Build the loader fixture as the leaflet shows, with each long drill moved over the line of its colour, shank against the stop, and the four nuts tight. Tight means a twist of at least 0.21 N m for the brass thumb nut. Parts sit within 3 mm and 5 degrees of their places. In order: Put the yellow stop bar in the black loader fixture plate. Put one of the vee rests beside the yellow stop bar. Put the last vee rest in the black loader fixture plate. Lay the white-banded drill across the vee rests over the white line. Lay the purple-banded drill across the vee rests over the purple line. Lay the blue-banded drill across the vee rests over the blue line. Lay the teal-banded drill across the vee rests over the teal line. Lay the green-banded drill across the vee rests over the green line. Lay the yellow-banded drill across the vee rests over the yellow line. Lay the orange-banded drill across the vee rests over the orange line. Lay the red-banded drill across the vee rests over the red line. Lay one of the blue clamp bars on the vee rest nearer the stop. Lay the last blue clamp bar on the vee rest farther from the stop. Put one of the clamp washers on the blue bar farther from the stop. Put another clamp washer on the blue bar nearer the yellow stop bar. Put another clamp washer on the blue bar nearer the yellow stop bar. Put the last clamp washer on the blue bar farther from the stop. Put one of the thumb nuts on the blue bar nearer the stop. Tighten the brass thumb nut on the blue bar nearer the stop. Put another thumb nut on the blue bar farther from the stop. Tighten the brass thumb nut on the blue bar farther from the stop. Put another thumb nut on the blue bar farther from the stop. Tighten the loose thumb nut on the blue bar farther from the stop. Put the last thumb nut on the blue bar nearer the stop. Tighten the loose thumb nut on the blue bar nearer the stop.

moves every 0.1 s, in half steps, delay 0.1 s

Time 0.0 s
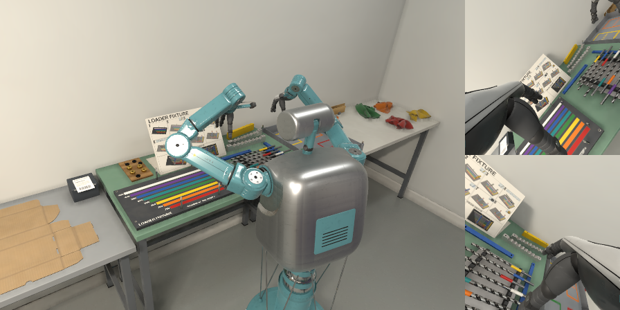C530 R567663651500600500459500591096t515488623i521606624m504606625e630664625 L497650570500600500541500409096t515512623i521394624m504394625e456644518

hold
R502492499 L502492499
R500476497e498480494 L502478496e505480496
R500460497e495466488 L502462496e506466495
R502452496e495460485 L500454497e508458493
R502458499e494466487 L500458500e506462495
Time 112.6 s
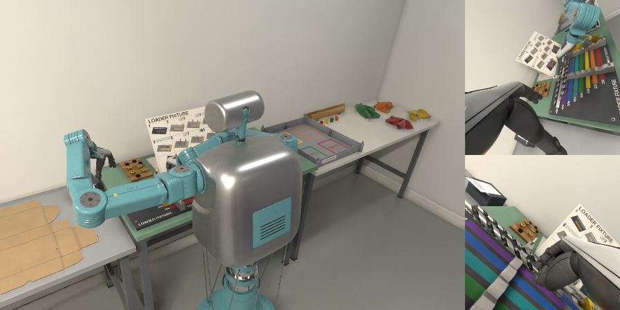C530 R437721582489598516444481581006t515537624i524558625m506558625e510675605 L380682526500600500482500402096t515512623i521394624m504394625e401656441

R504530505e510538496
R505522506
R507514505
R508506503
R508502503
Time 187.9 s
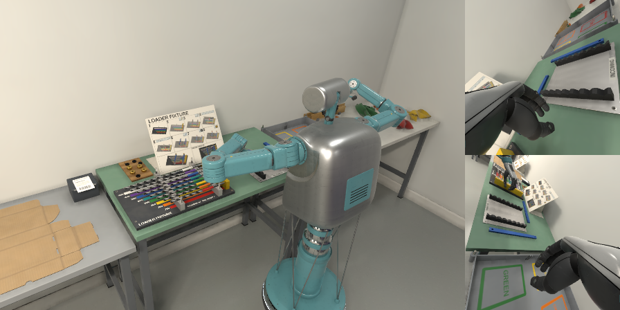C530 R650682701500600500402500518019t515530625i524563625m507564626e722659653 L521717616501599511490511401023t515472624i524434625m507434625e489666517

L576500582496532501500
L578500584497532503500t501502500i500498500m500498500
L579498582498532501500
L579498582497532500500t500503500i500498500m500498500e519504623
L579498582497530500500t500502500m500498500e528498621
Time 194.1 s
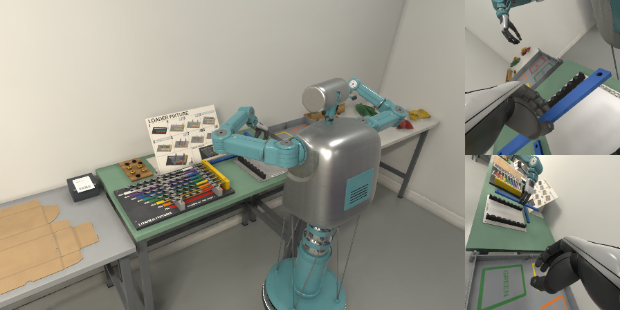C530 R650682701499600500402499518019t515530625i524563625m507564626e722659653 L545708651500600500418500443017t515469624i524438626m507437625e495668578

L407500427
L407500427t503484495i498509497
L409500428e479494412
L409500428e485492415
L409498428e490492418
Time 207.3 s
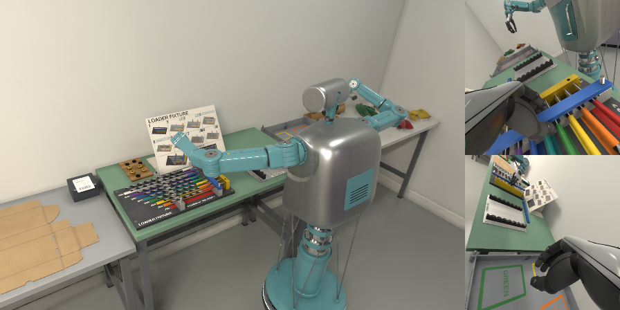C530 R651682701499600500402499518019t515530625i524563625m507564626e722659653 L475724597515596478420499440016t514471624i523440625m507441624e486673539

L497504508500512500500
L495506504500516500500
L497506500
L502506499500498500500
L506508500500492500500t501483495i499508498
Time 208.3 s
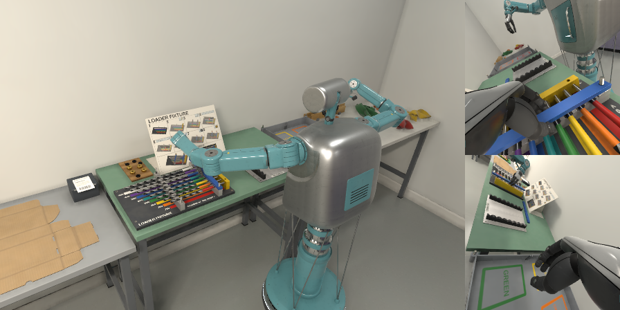C530 R651682701499600500402499518019t515530625i524563625m507564626e722659653 L475725597516596475418499443015t514472625i523441625m506442623e486674542

hold
hold
hold
hold
hold
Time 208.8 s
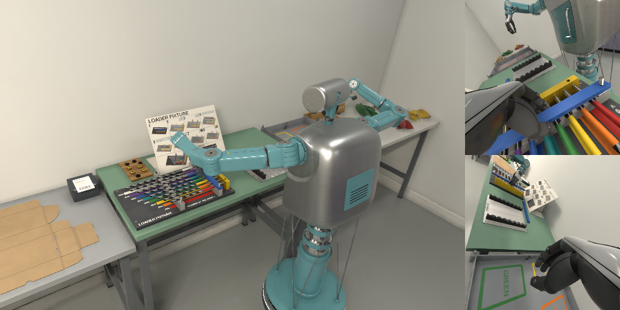C530 R651682701499600500402499518019t515530625i524563625m507564626e722659653 L475724597516596475418499443015t514471625i523440625m506442624e486674542

hold
L502502506496494498500
L505502509490486495500
L501502510492494497500
L496504511496506498500
L495504507500514500500t504481494i499505497m500502499
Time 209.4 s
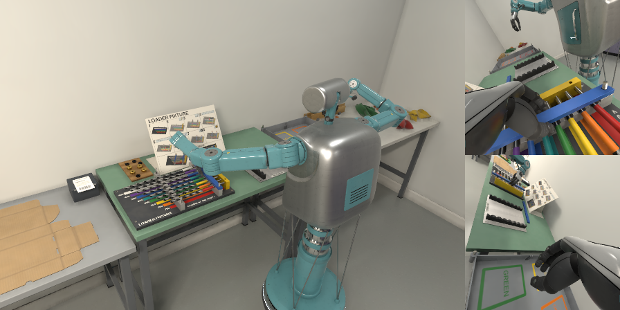C530 R650682701499600500402499518019t515530625i524563625m507564626e722659653 L475724597519594471420498440015t513472625i523441625m506442623e486674543

L496504501501516502500
L499504498501512502500
L503504497500500500500t501483495i499508497
L507504499498490501500
L505506503
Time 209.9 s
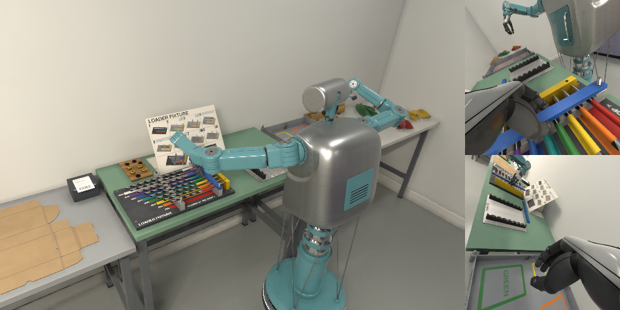C530 R651682701499600500402499518019t515530625i524563625m507564626e722659653 L475725597518594471417498445015t515470624i523439624m507442623e486674546

L504506507
L502508506
L501510504
L501512504
L501512504500500500500
L498500501m499500501
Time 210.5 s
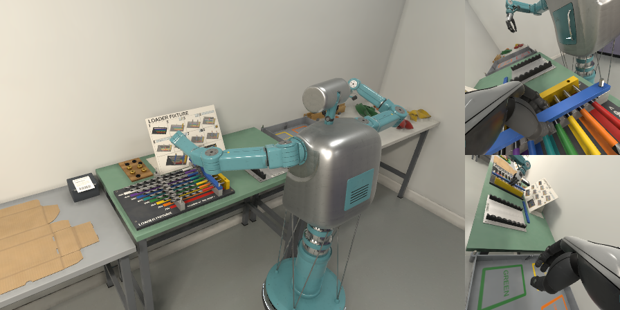C530 R651682701499600500402499518019t515530625i524563625m507564626e722659653 L475725597518594471418498443014t514471624i524440624m507443622e486674545

hold
hold
hold
hold
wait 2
L502502506496494498500
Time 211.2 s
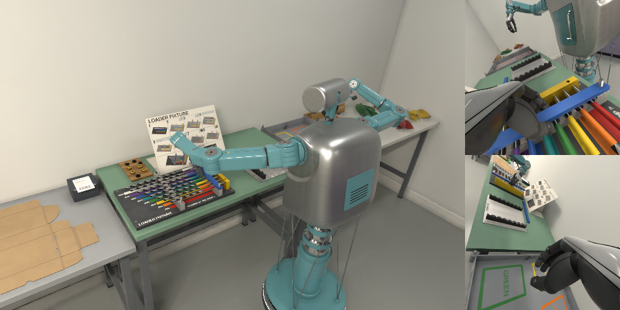C530 R651682701499600500402499518019t515530625i524563625m507564626e722659653 L475725597518594471418498443015t514470624i524440624m506442623e486674545

L505502509492486497500
L502504511492490497500
L498504510496504498500
L495504510499514498500
L494504505500516500500
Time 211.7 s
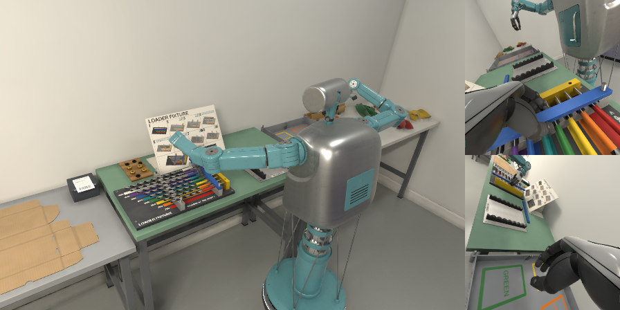C530 R651682701499600500402499518019t515530625i524563625m507564626e722659653 L475725597521592467419497441015t514471624i524440624m506442623e487675547

L494506500501516502500
L497506497
L503506497498498501500i498510497m500502500
L506506498498488501500
L507508502498490501500
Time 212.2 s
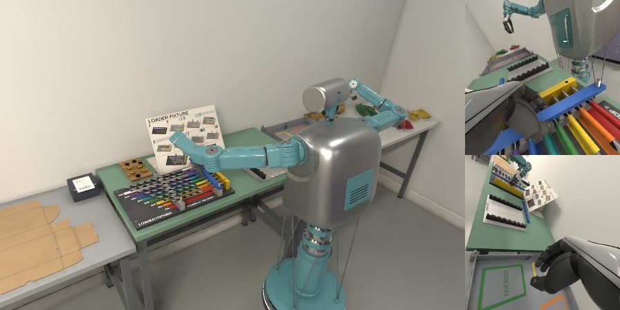C530 R651682701499600500402499518019t515530625i524563625m507564626e722659653 L475725597519592466416497446014t515470624i523439624m506443623e487675549

L502508506
L501510507
L498514504500500500500m500499501
hold
L498500501
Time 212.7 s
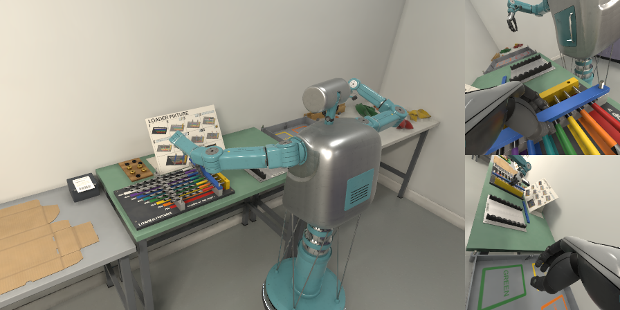C530 R651682701499600500402499518019t515530625i524563625m507564626e722659653 L475725597520592467418498443013t514470624i523440624m507444622e487675548

hold
hold
hold
hold
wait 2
L502502506496492498500
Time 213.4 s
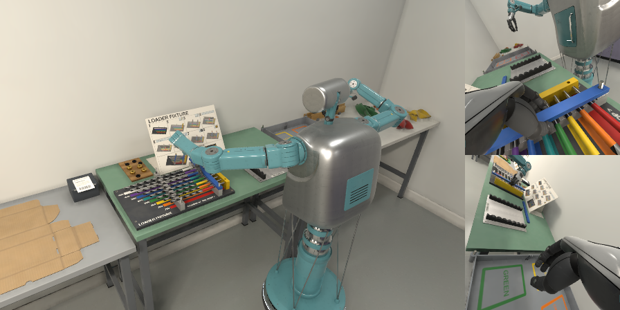C530 R651682701499600500402499518019t515530625i524563625m507564626e722659653 L475725597520592467418497443014t514470624i523440625m507443623e487675548

L506502510492484494500
L505502512493490495500
L499502511496504498500
L496502511499512498500
L495504507500516500500
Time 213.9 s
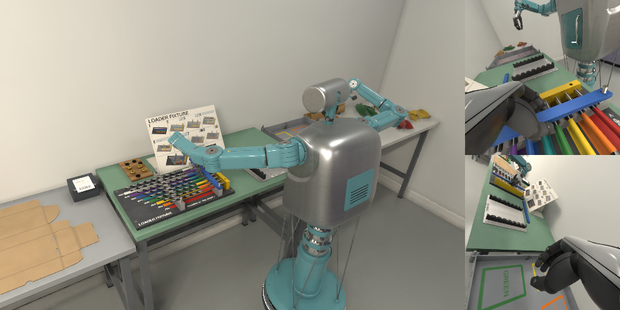C530 R651682701499600500402499518019t515530625i524563625m507564626e722659653 L475725597524590463420497440014t514471624i523441624m507443623e487675550

L494504502501518502500
L496504498501516502500
L500504497500506500500
L505506496498494501500
L507506496498486501500
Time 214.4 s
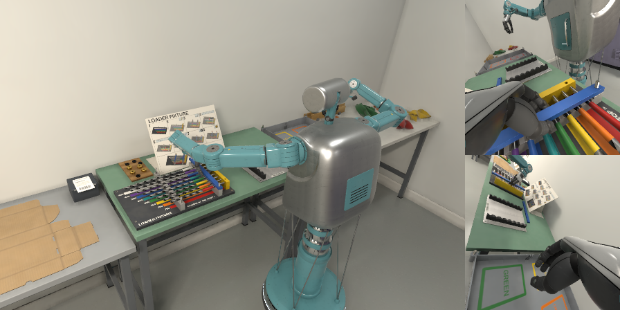C530 R651682701499600500402499518019t515530625i524563625m507564626e722659653 L475725597521590462415497448013t516469624i523439625m507443622e488675554

L507506502t500485495i499510496m500498502
L505508506
L502510506
L498512504
Lt502482495i499508498m500496503
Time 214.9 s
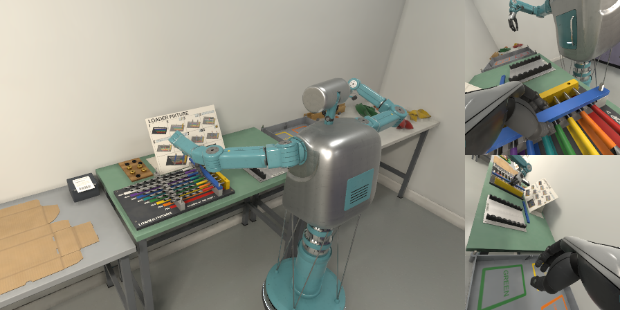C530 R651682701499600500402499518019t515530625i524563625m507564626e722659653 L475725597522590463418497443013t514471624i523441624m506445622e487676551

L500512503
L498500501500500500500
hold
hold
hold
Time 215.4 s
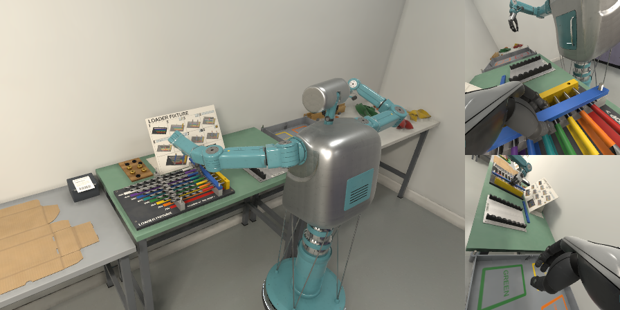C530 R651682701499600500402499518019t515530625i524563625m507564626e722659653 L475725597523590463418497443013t514470624i523440625m507443623e487676551

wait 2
L504504505497496500500
L507504508495486497500
L506504510492484494500
L504504510495496497500
L498504510497510500500
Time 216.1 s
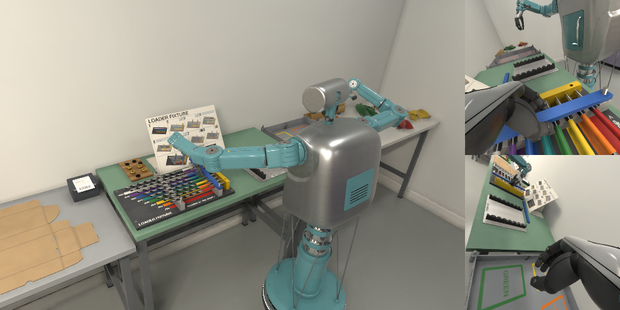C530 R650682701500600500402499518019t515530625i524563625m507564626e722659653 L475725597527588462422497437013t513470624i523441625m506444623e487676552

L495506510500516500500
L495506507500516500500
L496506501500518500500
L497506497500516500500t500484495i498510496
L500508494498506501500
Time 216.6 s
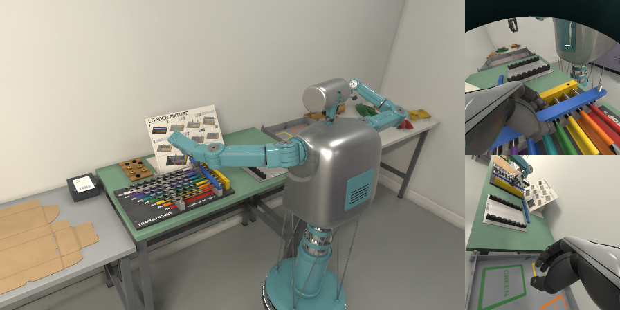C530 R651682701499600500402499518019t515530625i524563625m507564626e722659653 L475725597523588458415497447013t516469624i524439625m507443623e489676558

L505508496498492501500
L507508496498486501500
L507508499500490500500
L505508503i499510496m500496503
L504510507
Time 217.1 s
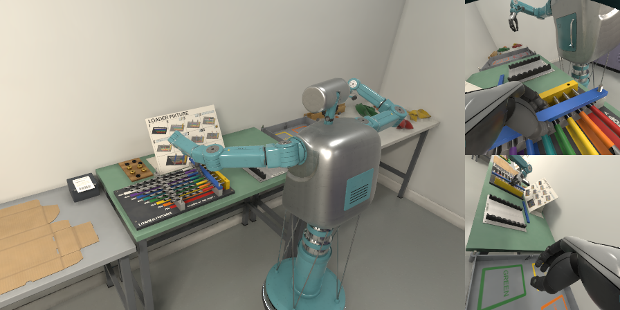C530 R650682701499600500402499518019t515530625i524563625m507564626e722659653 L475725597524588460418497443013t514470624i523440624m506444622e488676554

L501512504497500500500
L500514503
hold
L500514503
L498500501500500500500
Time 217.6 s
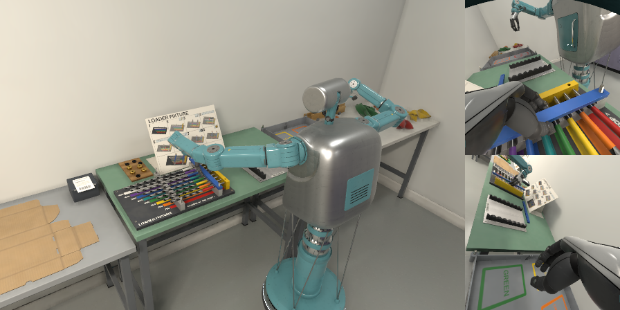C530 R651682701499600500402499518019t515530625i524563625m507564626e722659653 L475725597525588459418497443012t514470624i523442624m506445622e488676555

Lt503483495i500504499m500500501
hold
Lt502485495m500502499
hold
hold
L500498500
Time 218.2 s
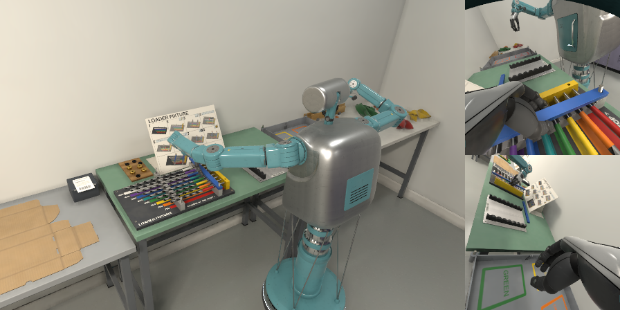C530 R650682701499600500402499518019t515530625i524563625m507564626e722659653 L475725597525588459418497443011t515468624i523440624m507444622e488676555

hold
Li499507498
Lt502486496i499509497m499503499
L500498500
hold
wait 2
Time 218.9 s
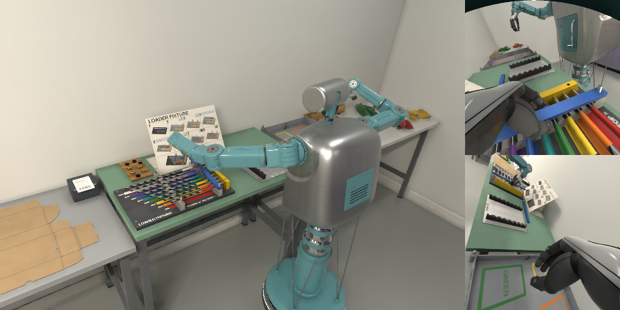C530 R650682701499600500402499518019t515530625i524563625m507564626e722659653 L475725597525588459418497443009t515467623i524440624m506445622e488676555

hold
L501502502t501493498i499505499m500501500
L503504503t500501500i500501500m500499500
L504504505i500499500
Lt500501500i500498500m500497500
Lt500501500i500497500m500496501
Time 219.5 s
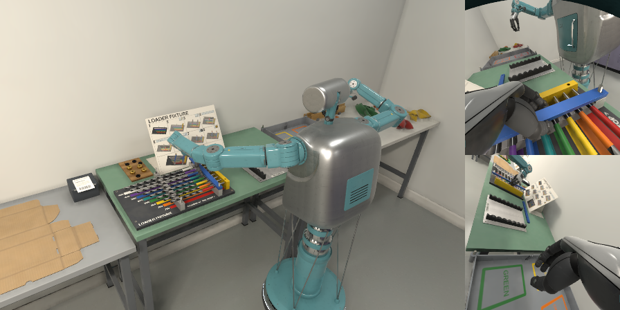C530 R651682701499600500402499518019t515530625i524563625m507564626e722659653 L475725597525588459418497443011t514469624i524440625m506446621e488676555

Lt501501500i500497500m500495502
Lt501507500i500490500m500485503
Lt501509500i500489500m500480504
Lt501508500i500490500m500478504
Lt501503500i500498500m500482503
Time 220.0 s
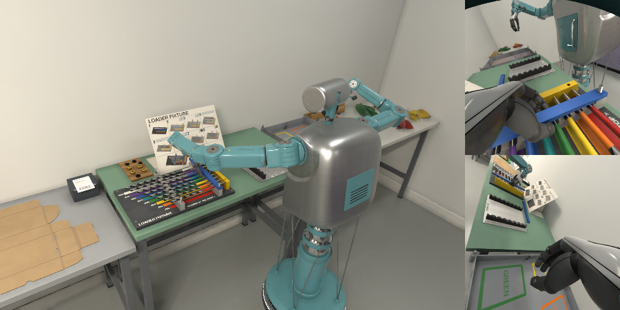C530 R651682701499600500402499518019t515530625i524563625m507564626e722659653 L475725597525588459418497443027t515476624i524430625m506437622e488676555

Li500501501m500487503
Lt500498500
hold
Li500501500m499493502
L501492504i500501500m499494502
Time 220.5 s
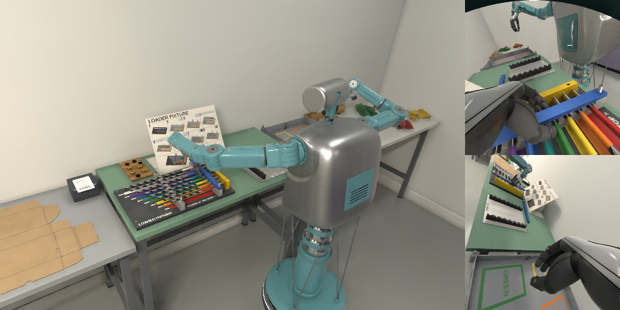C530 R651682701499600500402499518019t515530625i524563625m507564626e722659653 L475725597525588459418497443037t515478624i524428626m507425626e488676555

L501472504m499495501
L503454503m500498500
L502446499m500502499
L508454485505500503500m500507499
L521470463515500508500m500507499
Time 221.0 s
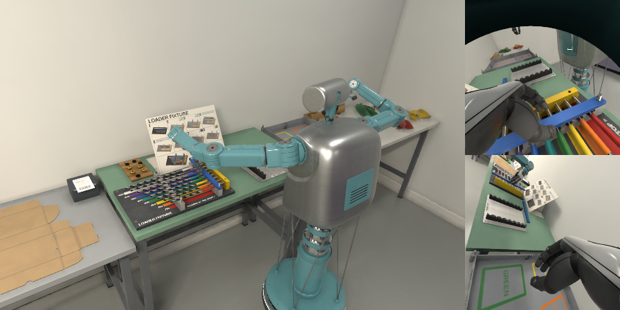C530 R651682701499600500402499518019t515530625i524563625m507564626e722659653 L475717597525588459418497443037t515477624i524429626m506421627e487673554

L536484440522500513500
L547490425528502518500m500503499
L553494417533502519500
L557498413534502518500
L554502416533502517500
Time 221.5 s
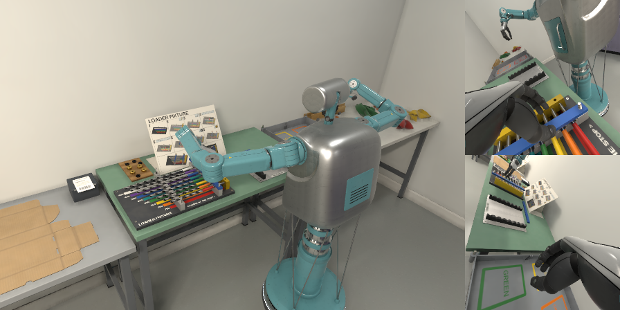C530 R650682701499600500402499518019t515530625i524563625m507564626e722659653 L484712583512597478418497444034t515477624i524429626m506428625e488669521

L546510431529502515500
L533520450522500510500
L516534473
L505542490
L500542500
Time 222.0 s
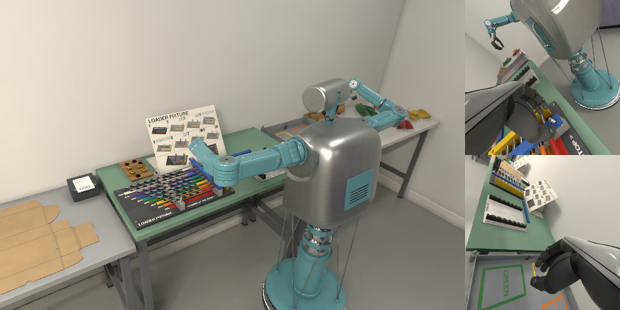C530 R651682701499600500402499518019t515530625i524563625m507564626e722659653 L494716568500600499417499444034t515477624i524429626m506429625e500655496

L500534500
L502520499
L500506500501500502500
hold
hold
